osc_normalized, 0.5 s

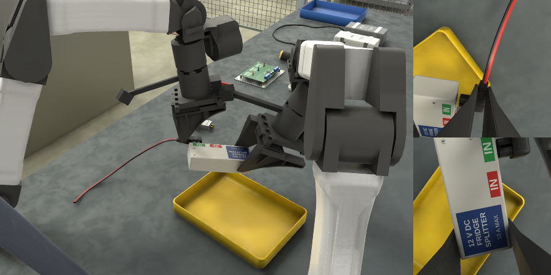R 359 -52 115, -15 40 -91, 83 55 10, 56. L 344 71 131, 4 -16 -99, 83 55 -5, 11. Camera -210 -280 590, 72 38 -58, 48 -88 1

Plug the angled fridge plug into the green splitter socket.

[0.010, 0.005, 0.000, 0.008, -0.015, 0.002, -0.37, -0.015, 0.000, 0.001, -0.001, 0.016, -0.002, 0.97]
